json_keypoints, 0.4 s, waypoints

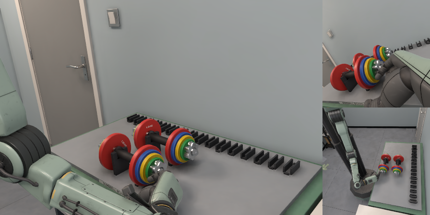R 424 46 71, -46 79 -40, 80 56 19, 37, tips 20 15 149, 20 91 149, 8 52 89, -14 48 79. Base. Camera 387 -695 554, 13 93 -33, 98 -17 -8
{"arm": {"points": [479.0, -49.0, 119.6, 400.9, 29.8, 65.7, 446.8, 62.0, 76.7], "thumb": [19.6, 15.4, 148.5], "index": [19.8, 91.2, 149.3], "middle": [8.2, 51.9, 89.0], "ring": [-13.5, 48.2, 79.4]}, "base": [0.0, 0.0, 0.000]}

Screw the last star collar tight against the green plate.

{"arm": {"points": [493.4, -36.2, 161.3, 413.9, 41.6, 107.5, 461.0, 75.4, 119.4], "thumb": [19.5, 15.2, 148.4], "index": [20.4, 96.4, 150.2], "middle": [8.2, 52.3, 88.4], "ring": [-13.6, 48.1, 78.6]}}
